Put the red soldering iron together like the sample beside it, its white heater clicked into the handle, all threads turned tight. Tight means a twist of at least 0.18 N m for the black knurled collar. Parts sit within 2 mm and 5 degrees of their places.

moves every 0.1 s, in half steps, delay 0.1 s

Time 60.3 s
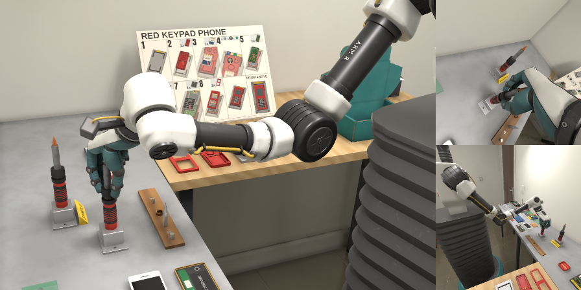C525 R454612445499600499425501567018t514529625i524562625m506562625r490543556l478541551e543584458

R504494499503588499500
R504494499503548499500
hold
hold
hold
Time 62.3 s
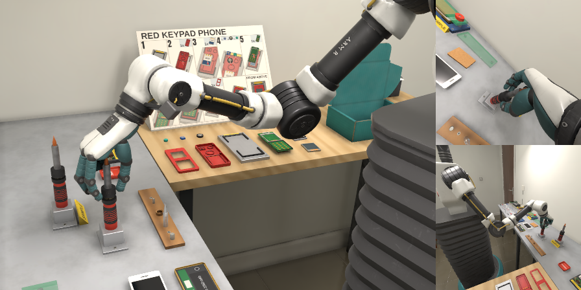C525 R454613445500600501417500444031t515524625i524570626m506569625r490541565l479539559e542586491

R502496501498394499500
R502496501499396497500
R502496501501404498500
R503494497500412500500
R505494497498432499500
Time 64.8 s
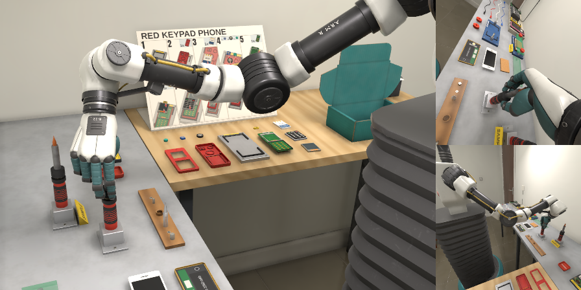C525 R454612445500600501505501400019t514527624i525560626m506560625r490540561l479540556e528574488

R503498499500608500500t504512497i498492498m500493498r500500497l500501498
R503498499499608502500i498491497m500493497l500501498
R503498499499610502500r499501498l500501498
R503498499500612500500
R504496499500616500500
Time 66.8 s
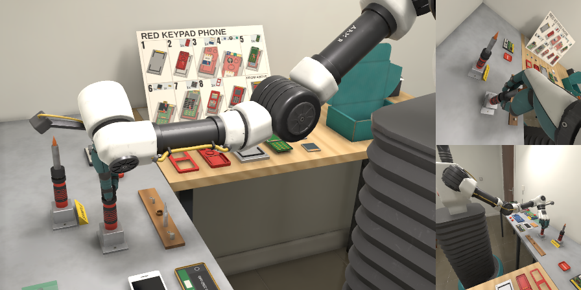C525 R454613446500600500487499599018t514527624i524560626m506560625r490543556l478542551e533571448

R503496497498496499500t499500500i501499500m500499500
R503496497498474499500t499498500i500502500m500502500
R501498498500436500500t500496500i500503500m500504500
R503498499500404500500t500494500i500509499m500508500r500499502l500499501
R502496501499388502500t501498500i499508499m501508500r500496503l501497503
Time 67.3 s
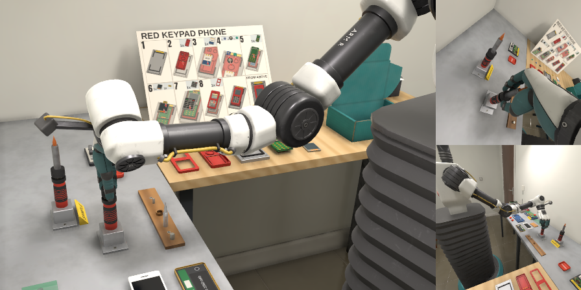C525 R454613445500600500467500594024t514525624i525564626m505563625r490543556l478542551e537576451

R502494501499384502500t501501500i499505499m501505500r500499505l501498505
R502496501500382500500i499500500m501501500r500499504
R502496501500382500500m500499500r500501505l500500502
R502496501499382502500r500499505l500500502
R503496499499382502500
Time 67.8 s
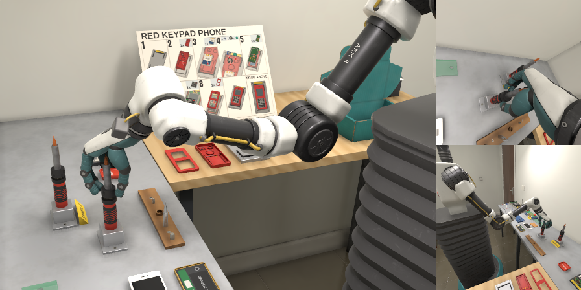C525 R454613445501600500405501532032t515524624i524570625m507570625r490541561l479539556e547590470

R503496499500384500500r500500502l500500502
R503496499498388499500r500500501
R503496499498388499500l501500502
R503496499498392499500
R500496500499394497500
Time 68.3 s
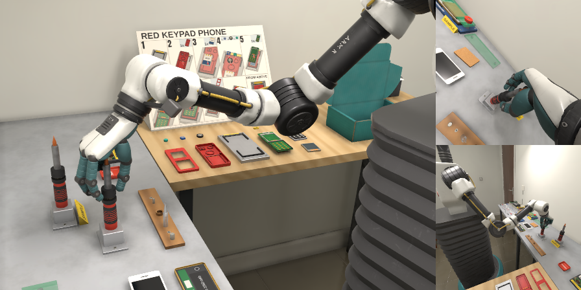C525 R454613445500600501429500429031t515524624i524569626m506570625r490540566l478539558e541585493

R502496501499394497500
R502494501498398499500
R502494501500408500500
R503494499500420500500
R505494497500448500500
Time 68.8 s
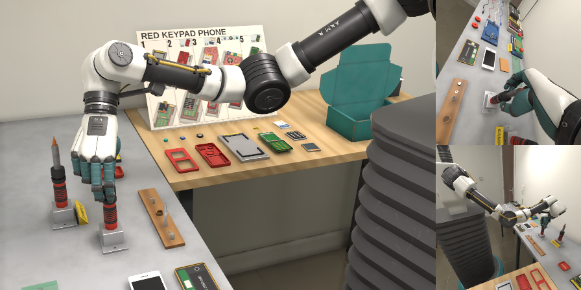C525 R454613445500600500503500400031t515524624i524569626m506570625r490540566l479539559e525571485

hold
R506496502500496500500
hold
hold
Rt500505500i500494500m500495500
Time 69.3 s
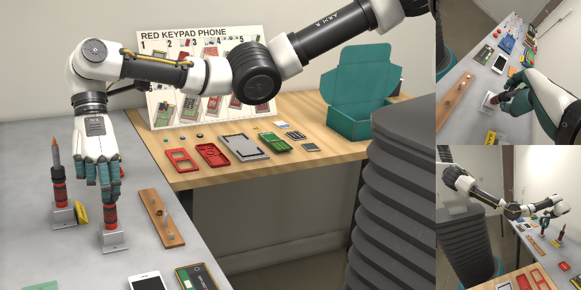C525 R454613445501600500533500406031t515524624i524569626m506570625r490540566l479539559e521565479

hold
Rt500505500i500494500m500495500
Rt500499500i500494500m500495500
Ri500494500m500495500
Ri500499500m500494500
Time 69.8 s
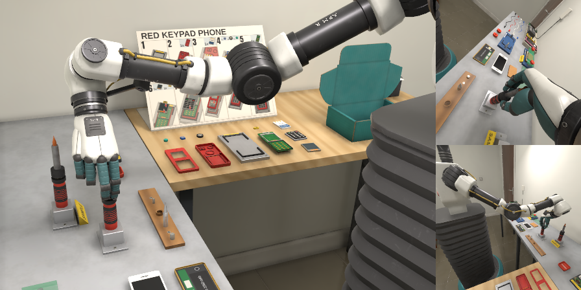C525 R454613445501600500533500406022t515526625i524563626m506563626r490540566l479539559e521565479

Rt500505499i500497499m500499499
Rt500511498i499495498m500498498r500500499l500500499
Rt501513497i499494498m500498498r500500497l500500497
Rm500496498
R502496501502518501500t501510498i499493498r500500497l501500497
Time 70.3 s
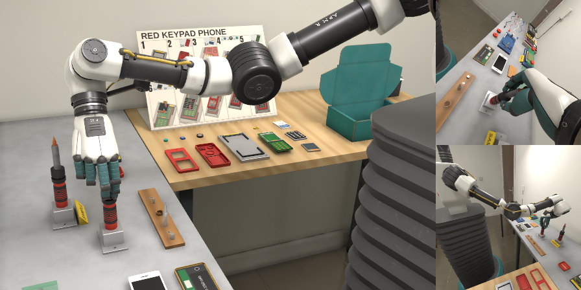C525 R454613445501600500533500406020t515527624i524561626m506561625r490540565l479539558e521565479

R502496501502548501500r500500497l501501498
R504496501499572502500t501510498r500500497l501501498
R504496501499588502500t501512497r500500497l500500498
R503498499500598500500t502513497i498492497m499495498r500500497l500500498
R503498499500604500500m499494498l500500498
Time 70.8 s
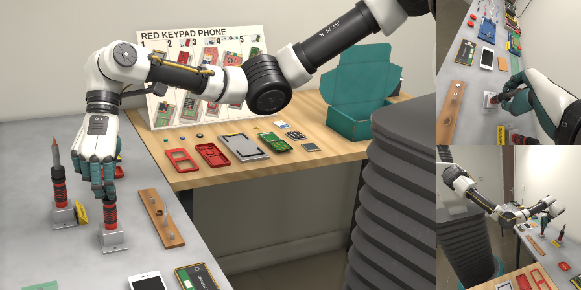C525 R454613445500600501489501401019t514528624i524561626m506562625r491540560l479540554e529575490

R503496499499608502500t504512497r499501498l500501498
R501496498499610502500t504513497m500494498
R501498498500612500500
R503496499500612500500r500501499l500501499
R503496499500616500500
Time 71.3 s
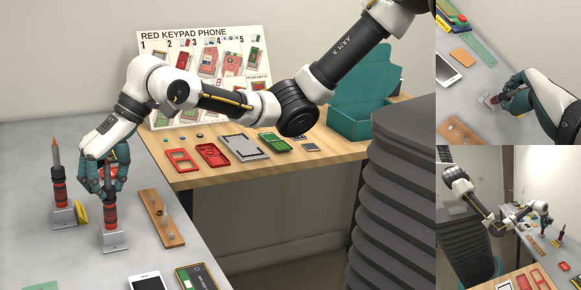C525 R454613445500600500414500450018t514528624i524561625m506561625r490541557l479541552e544588489

R503498499502620501500
R503498499503620499500i498492498r500501499
R503496499503620499500
R504496499503620499500
R504498499503618499500
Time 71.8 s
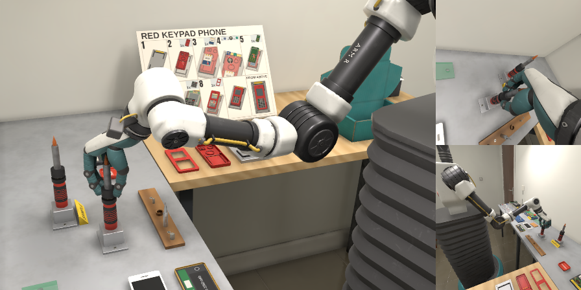C525 R454613445500600499412501548018t514528624i524561626m506561625r490542556l478542551e546588464

R504496499501616498500
R505496497501606498500
R505496497503572499500
hold
hold
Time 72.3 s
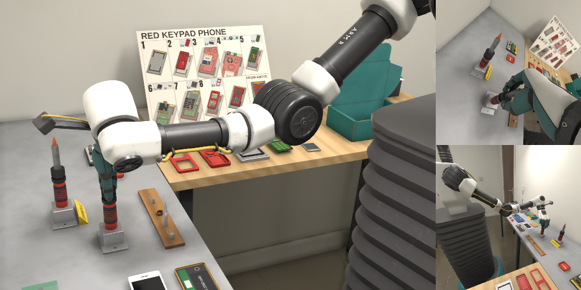C525 R454613445499600500480500598018t514528624i524561626m506561625r490542556l478542551e534572449

hold
Rt502507499i499495499m500497499
R503496499498490499500t500501500i500499500m500499500
R503496499498456499500t500498500i500502500m500502500
R503498499500418500500t500496500i500504500m500504500
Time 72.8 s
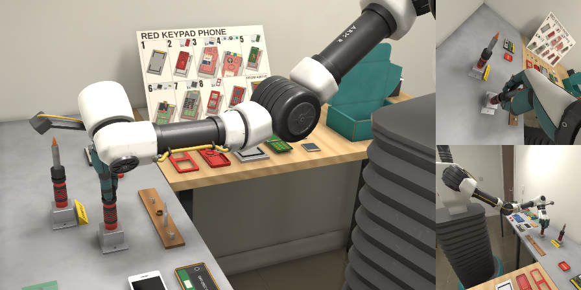C525 R454613445500600500484500599020t514527625i524562626m506562626r490542556l478542551e534572449

R503498499500394500500t500494499i500508499m500507499r500499502l500499501
R503496499500386500500t501497500i500507499m500507500r500499504l500499503
R502496501500382500500t501500500i500504499m500504500l500498506
R502496501499382502500t501502500r500499506
R503496499499382502500i500499500l500500502
